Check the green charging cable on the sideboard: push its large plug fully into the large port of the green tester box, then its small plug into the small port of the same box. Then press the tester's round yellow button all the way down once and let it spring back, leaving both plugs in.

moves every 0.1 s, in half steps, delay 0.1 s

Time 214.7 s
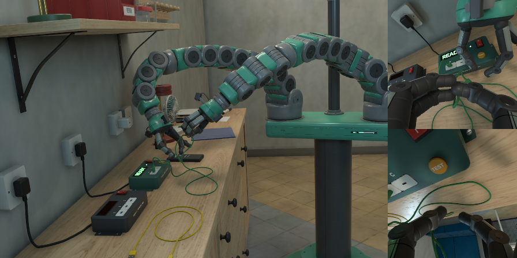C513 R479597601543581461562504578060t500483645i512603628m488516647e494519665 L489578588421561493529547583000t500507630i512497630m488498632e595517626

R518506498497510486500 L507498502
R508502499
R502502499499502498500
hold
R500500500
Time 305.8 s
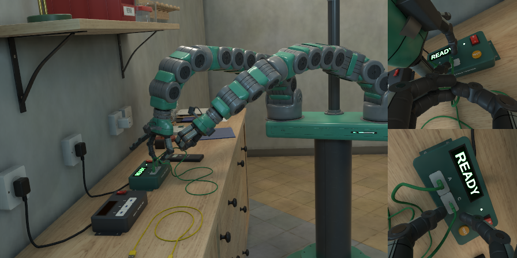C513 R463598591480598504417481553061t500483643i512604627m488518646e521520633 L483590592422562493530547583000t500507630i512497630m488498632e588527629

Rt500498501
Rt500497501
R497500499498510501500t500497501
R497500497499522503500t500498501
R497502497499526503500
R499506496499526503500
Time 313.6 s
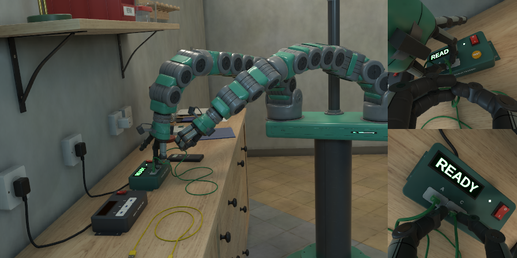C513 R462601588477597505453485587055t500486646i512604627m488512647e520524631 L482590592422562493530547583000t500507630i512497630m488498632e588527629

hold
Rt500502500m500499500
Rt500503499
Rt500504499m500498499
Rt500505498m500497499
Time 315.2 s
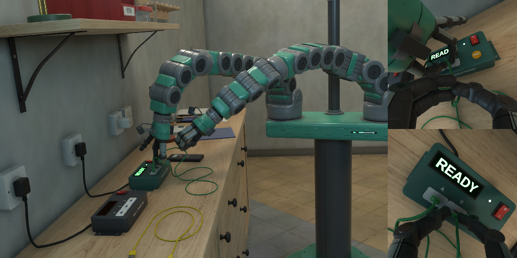C513 R462601588477597505453485587051t500489645i512604627m488511646e520524631 L482590592422562493530547583000t500507630i512497630m488498632e588527629

R499498504496510506500
R499496504494512506500 L501500496
R499498503492512507500 L500500494
R500502506494512506500 L500500494
R499498504492512507500 L501500496
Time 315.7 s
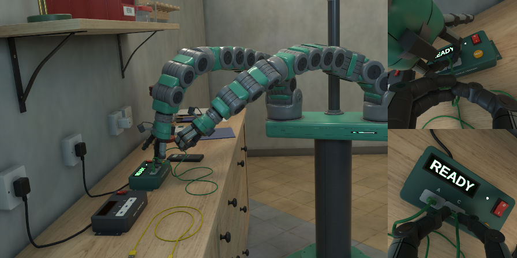C513 R462601589473596503462487591051t500489645i512604627m488511646e521520633 L482590591422562493530547583000t500507630i512497630m488498632e588528628

R499498504494512506500 L501500496
R499500504494510506500
hold
hold
L502500499
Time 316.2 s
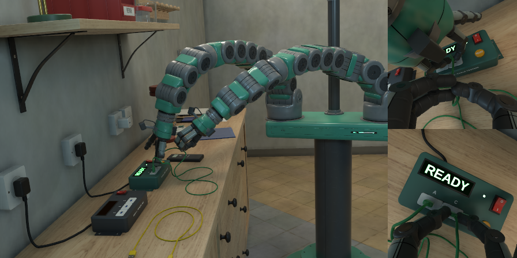C513 R461600590469595500470490595051t500489645i512604627m488511646e524515635 L482590590422562493530547583000t500507630i512497630m488498632e588528628

hold
hold
hold
R500502500
R500504500
hold
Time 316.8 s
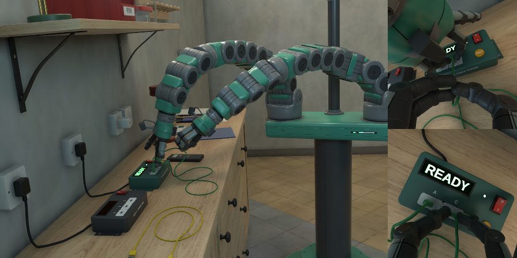C513 R461600590469595500470490595051t500489645i512604627m488511646e524515635 L483590590422562493530547583000t500507630i512497630m488498632e588528628

R500502500
hold
hold
hold
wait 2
R501502502
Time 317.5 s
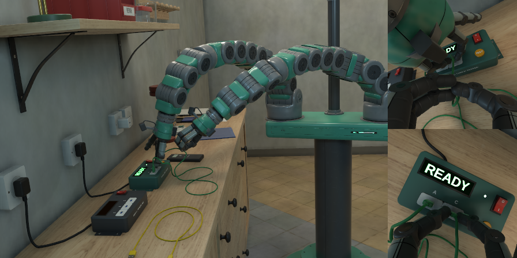C513 R461601590469595500470490595051t500489645i512604627m488511646e524516635 L483590590422562493530547583000t500507630i512497630m488498632e588528628

hold
hold
hold
hold
R500500500502502499500
R500498500504502499500
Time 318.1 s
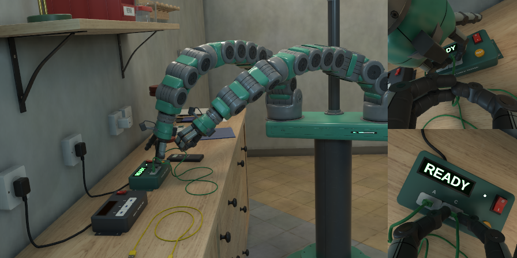C513 R461601590469595500470490595051t500489645i512604627m488511646e524515635 L483590590422562493530547583000t500507630i512497630m488498632e588528628

R500500500508500499500
R500500500510500499500
R499500498512500498500
R499500498512500498500
hold
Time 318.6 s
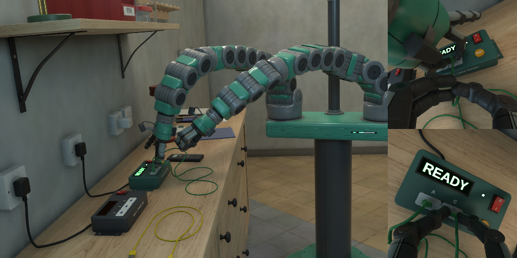C513 R461601590470595507470484594051t500489645i512604627m488510646e523520632 L483590590422562493530547583000t500507630i512497630m488498632e588528628

hold
hold
hold
Rt500501501i500499501
Rt500503500
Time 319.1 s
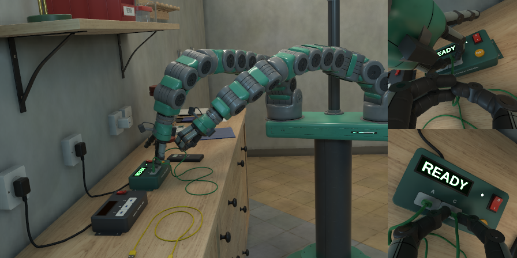C513 R461601590470595510470481593051t500489645i512604627m488510646e523522630 L483590590422562493530547583000t500507630i512497630m488498632e588528628

Rt500505499
Rt500508497
Rt500509495
Rt500509495
hold
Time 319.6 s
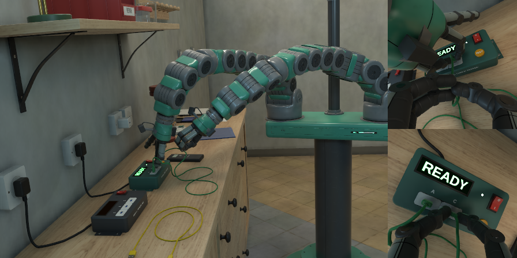C513 R461601590471595510470481593050t500491645i512604628m488511646e523522630 L483590590422562493530547583000t500507630i512497630m488498632e588528627

hold
hold
hold
R499500498
R501500497
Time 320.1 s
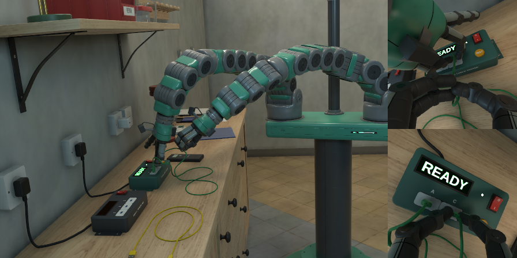C513 R461601590471595510470481593048t500493643i512604628m488513647e523522630 L483590590422562493530547583000t500507630i512497630m488498632e588528628

R501500497
hold
hold
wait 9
R499502498
hold
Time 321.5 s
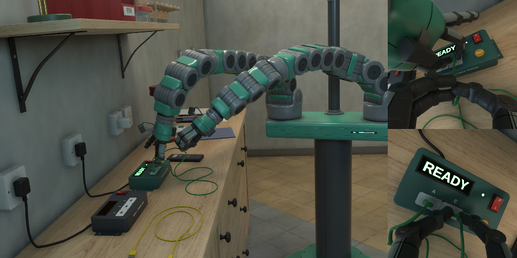C513 R462601590471595510470481593048t500493643i512604628m488513647e523523630 L483590590422562493530547583000t500507630i512497630m488498632e588528627

R500502500
hold
R500502500
hold
hold
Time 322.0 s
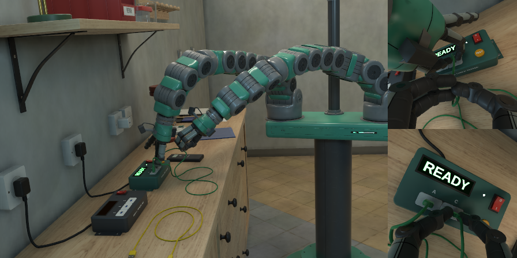C513 R462601590471595510470481593048t500493643i512604628m488513647e523523629 L483590590422562493530547583000t500507630i512497630m488498632e588528628

hold
hold
R501500502
R501502502504500501500
R500502500509500501500
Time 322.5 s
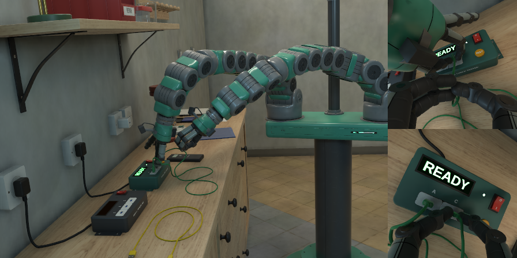C513 R462601590470595510470481593048t500493643i512604628m488513647e523523630 L483590590422562493530547583000t500507630i512497630m488498632e588528627

R499502496509500501500
R499502498509500501500
R501502497509498501500
R501502497509500501500
hold
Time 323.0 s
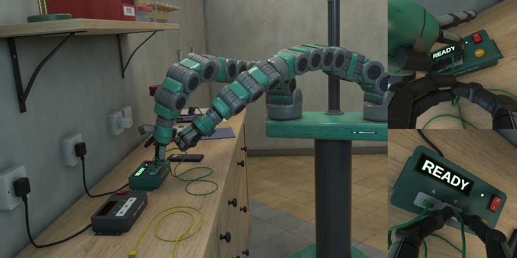C513 R462601590470594518470473591048t500493643i512603628m488513647e524530625 L483590590422562493530547583000t500507630i512497630m488498632e588528628

hold
hold
hold
R500502500
hold
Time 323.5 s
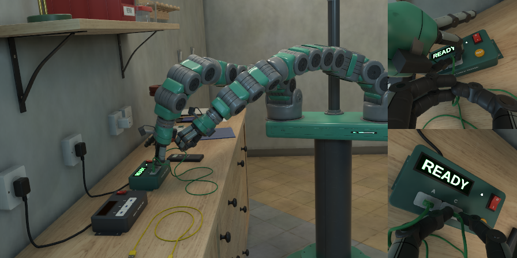C513 R462601590469593519470471591048t500493643i512603628m488513647e524534624 L483590590422562493530547583000t500507630i512497630m488498632e588528628

hold
R500504500
hold
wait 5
R498504501
hold
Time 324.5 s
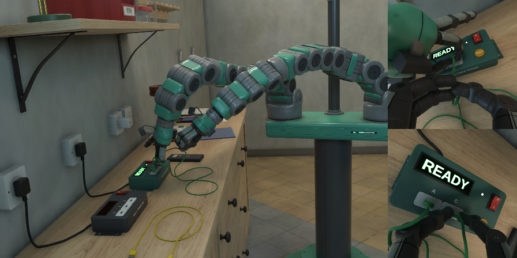C513 R462602589469593519470471591048t500494643i512603628m488513647e524534624 L483590590422562493530547583000t500507630i512497630m488498632e588528627

R499504498
hold
hold
hold
hold
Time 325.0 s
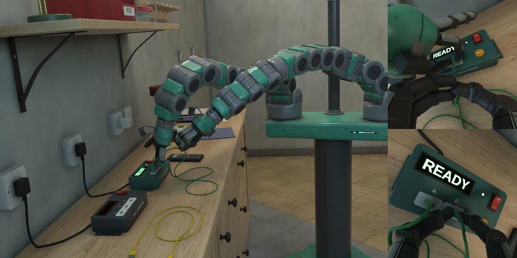C513 R462602589470593520470471591047t500494642i512603628m488514647e524536623 L483590590422562493530547583000t500507630i512497630m488498632e588528628

hold
R497500499497500499500 L499500498
R498498501496500499500
R498498501494500500500 L499500496
R500498500492500501500 L500500494
R497496499492500501500 L499500492
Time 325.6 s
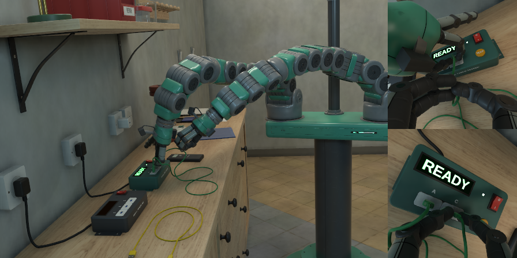C513 R462602589470594517470474592048t500494643i512603628m488514647e523532625 L482590590422562493530547583000t500507630i512497630m488498632e588529627

R500498500494500500500 L499500492
R499500498494498500500 L500500494
R499498498494498500500
R501498502496500499500 L499498496
hold
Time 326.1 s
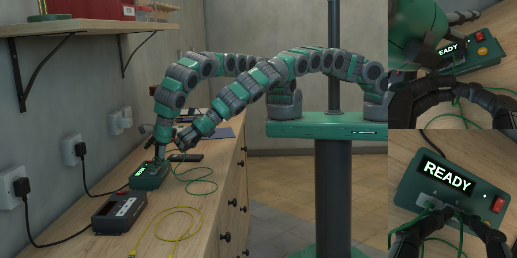C513 R461601589470595511470479593048t500494643i512603628m488514647e523525628 L482591588422562494530547583000t500507630i512497630m488498632e588530626

hold
L500500500
hold
hold
hold
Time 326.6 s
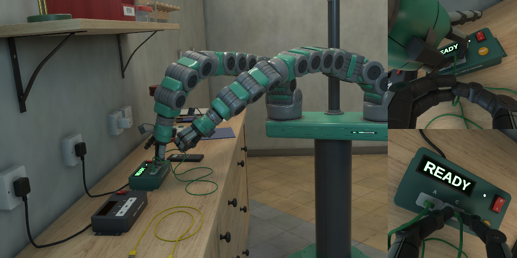C513 R461601589470595511470480593048t500494643i512603628m488514647e523524629 L482591588422562493530547583000t500507630i512497630m488498632e588530626

hold
R497498499
hold
hold
hold
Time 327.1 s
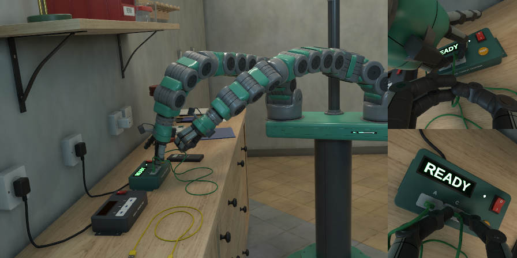C513 R461601589470595511470480593048t500494643i512603628m488514647e523525629 L482591588422562493530547583000t500507630i512497630m488498632e588530626

hold
R500502500
hold
R500502500
hold
R499502498
hold
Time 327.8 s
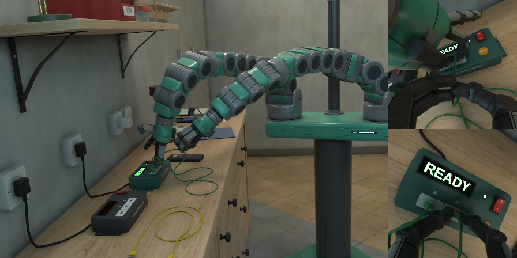C513 R461601589470595511470480593048t500494643i512603628m488514647e523525629 L482591588422562493530547583000t500507630i512497630m488498632e588530626

hold
hold
hold
R502502499
hold
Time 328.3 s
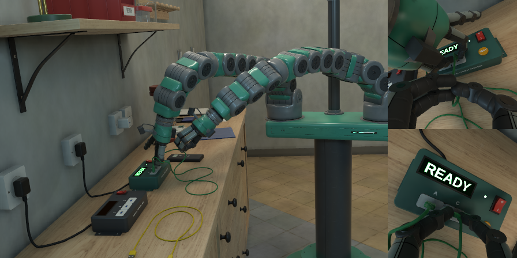C513 R461602589470595511470480593048t500494643i512603628m488514647e523525628 L482590588422562493530547583000t500507630i512497630m488498632e588530626

R504500499
hold
R503502501
hold
hold
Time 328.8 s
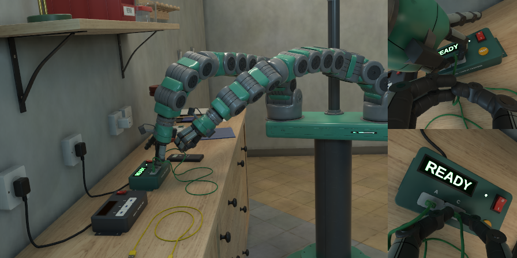C513 R462602589470595511470480593048t500494643i512603628m488514647e524525628 L482590588422562493530547583000t500507630i512497630m488498632e588530626

hold
hold
hold
hold
hold
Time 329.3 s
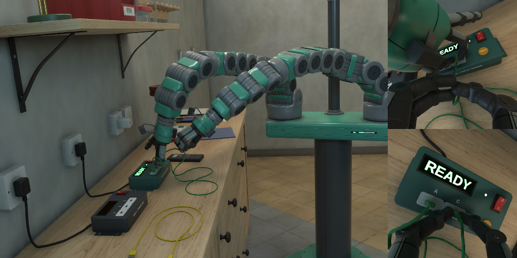C513 R462602589470595511470480593048t500494643i512603628m488514647e524524629 L482590588422562493530547583000t500507630i512497630m488498632e588530626

R501502502
hold
hold
hold
hold
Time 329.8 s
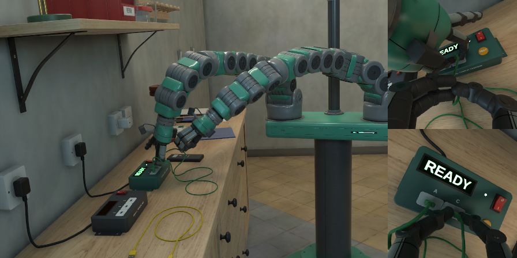C513 R462602589470595511470480593048t500494643i512603628m488514647e524524629 L482590588422562493530547583000t500507630i512497630m488498632e588530626

hold
hold
hold
hold
R500502500502500499500
R500500500504500501500
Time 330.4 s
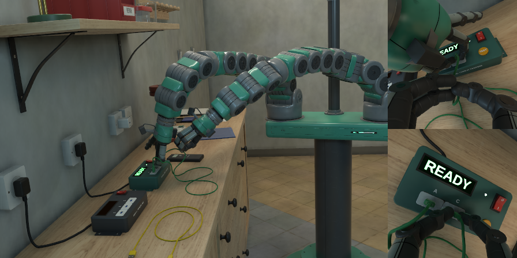C513 R462602589470595511470480593048t500494643i512603628m488514647e524524629 L482590588422562493530547583000t500507630i512497630m488498632e588530626

R497500499509500501500
R497500499511500501500
R499500498511500501500
R502500499511500501500
hold
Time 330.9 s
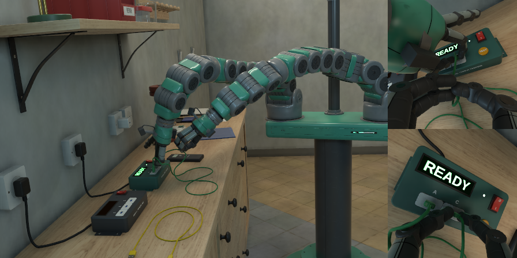C513 R462602589470594517470473592048t500494643i512603628m488514647e524532625 L482591588422562493530547583000t500507630i512497630m488498632e588530626

R501504502
hold
hold
hold
hold
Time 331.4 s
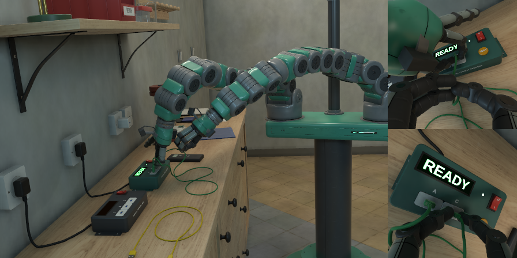C513 R462602589470593520470471591048t500494643i512603628m488514647e524537623 L482590588422562493530547583000t500507630i512497630m488498632e588530626

hold
R500502500
hold
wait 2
R499502498
R499502498498500501500
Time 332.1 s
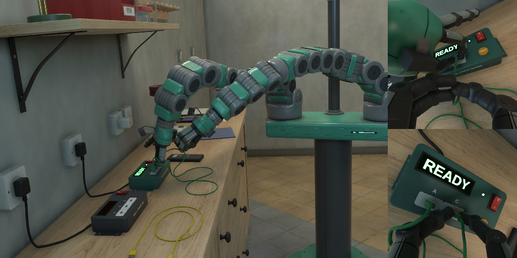C513 R462602589470593520470471591048t500494643i512603628m488514647e524538623 L482590588422562493530547583000t500507630i512497630m488498632e588530626

hold
hold
hold
hold
hold
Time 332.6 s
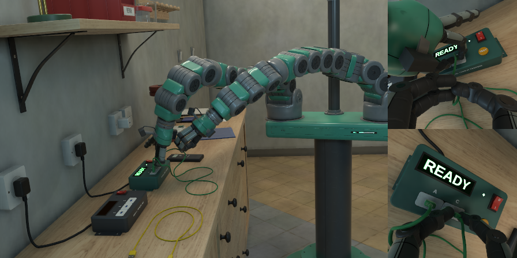C513 R462602589469593519470471591047t500494643i512603628m488514647e524536623 L482590588422562493530547583000t500507630i512497630m488498632e588530626

hold
R500502500
R500504500
hold
hold
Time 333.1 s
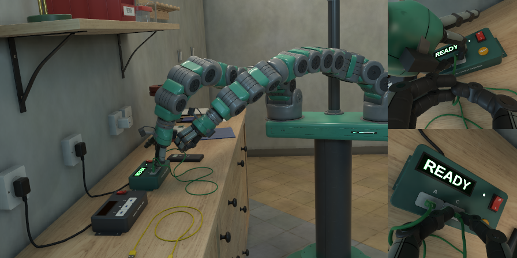C513 R462602589469593519470471591047t500494642i512603628m488514647e524536623 L482590588422562493530547583000t500507630i512497630m488498632e588530626

hold
hold
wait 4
R498502501500498500500
R498502501500496500500
R501502502499494498500
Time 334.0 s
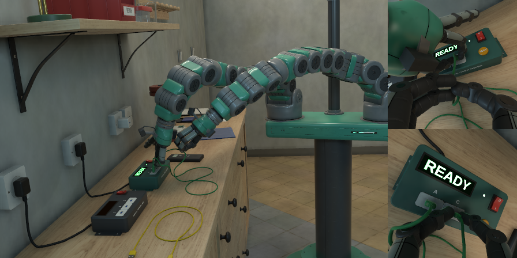C513 R462602589469593519469471591047t500494642i512603628m488514647e524535623 L482590588422562493530547583000t500507630i512497630m488498632e588530626

R501502502499494498500
R501502502500500500500
R498500501501504502500
R497500499500506500500
R498502501500508500500
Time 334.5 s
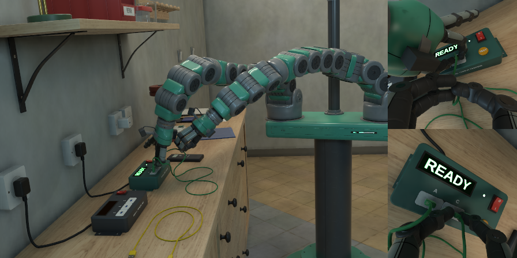C513 R462602589469593519468471590047t500494642i512603628m488514647e524533624 L482590588422562493530547583000t500507630i512497630m488498632e588530626

R500502500500508500500
hold
R500502500
R500502500500498500500
R500502500500496500500
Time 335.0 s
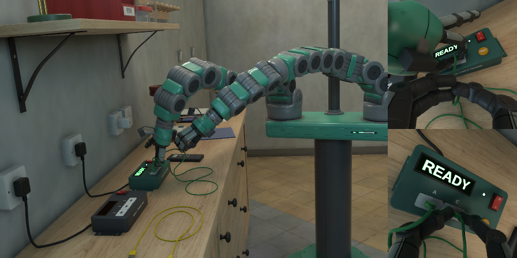C513 R462602589470593520472472592047t500494642i512603628m488514647e523540623 L482591588422562493530547583000t500507630i512497630m488498632e588530626

hold
R500502500500498500500
hold
hold
hold
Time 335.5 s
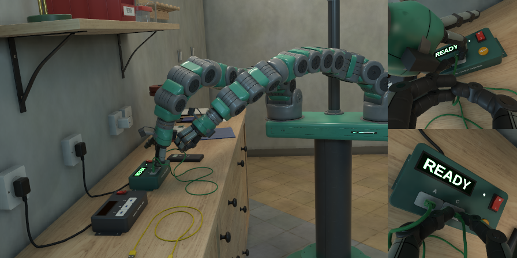C513 R462602589470593519470471591047t500495642i512603628m488514647e524536623 L482590588422562493530547583000t500507630i512497630m488498632e588530626

hold
Rt500492504m500509500
Rt500490505m500507499
Rt500488505m500507498
Rt500488505m500505500
Rt500489504m500502501
Rt500490503m500500502
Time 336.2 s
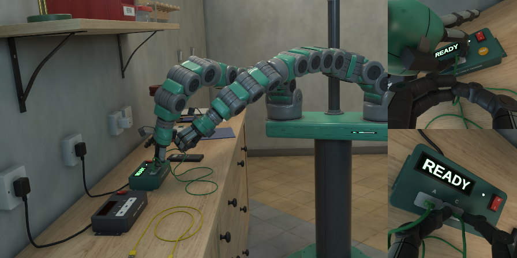C513 R462602589470593519470471591054t500491644i512603628m488521646e524536623 L482590588422562493530547583000t500507630i512497630m488498632e588530626

Rt500491502m500498501 L500500500
hold
hold
Rt500492504
R499502498497498499500t500492505
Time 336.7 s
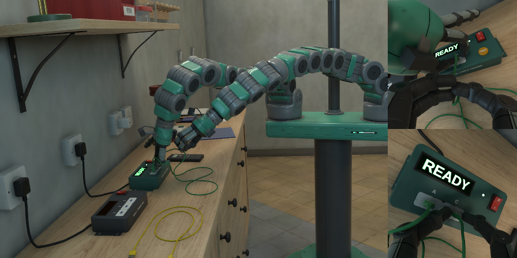C513 R462602589470593519470471591055t500490643i512603628m488521647e524536623 L482590588422562493530547583000t500507630i512497630m488498632e588530626

R499496498496494495500
R499492498495490491500t500492506
R500492500493490492500
R498492501493490492500t500499501
R499490503493488492500t500504497
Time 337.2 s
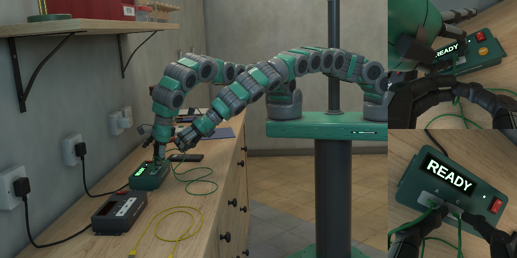C513 R462600589473595514464476590060t500485649i512603628m488521647e522531626 L482590588422562493530547583000t500507630i512497630m488498632e588530626

R498486501493488492500t500505496
R499484503493490492500t500504497
R499494504492490490500t500501499
R500496506492490490500m500500499
R500500506496492493500
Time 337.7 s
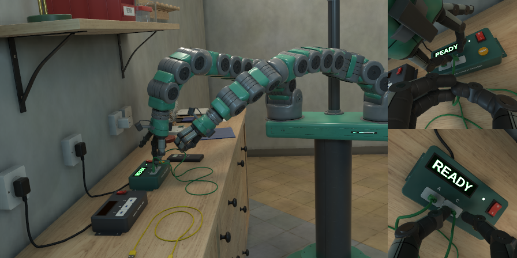C513 R461598589480598506453485587056t500489645i512603628m488521647e518525632 L482590588422562493530547583000t500507630i512497630m488498632e588530626

R499498503
Rm500501500
hold
hold
Rt500502500m500492500
